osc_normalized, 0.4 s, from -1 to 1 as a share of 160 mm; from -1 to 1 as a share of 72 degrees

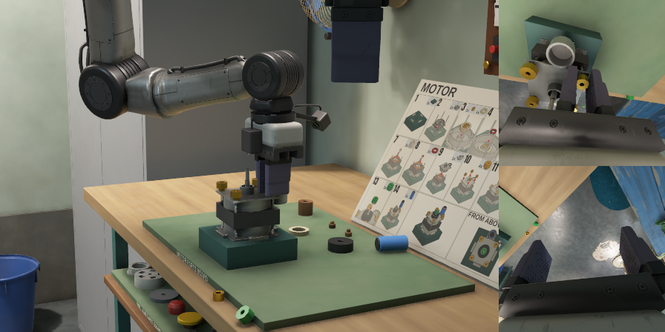R 419 -299 361, 0 0 -100, 0 -100 0, 94. L 313 183 129, 0 0 -100, 55 -83 0, 16. Base. Camera 400 -1014 418, -10 97 -21, 99 10 0

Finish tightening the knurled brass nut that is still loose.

[0.000, 0.000, 0.000, 0.000, 0.000, 0.000, -1.00, 0.000, 0.000, 0.000, 0.000, -0.001, -0.659, 0.82, 0.000, 0.000, 0.000]
